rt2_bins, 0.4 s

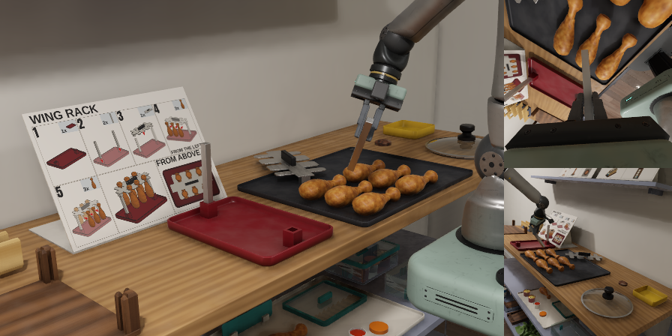R 357 8 181, 6 44 -90, -81 -51 -31, 15. Camera -421 1143 514, 68 -68 -29, -71 -70 -3

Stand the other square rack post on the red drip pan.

0 122 199 142 159 163 97 255
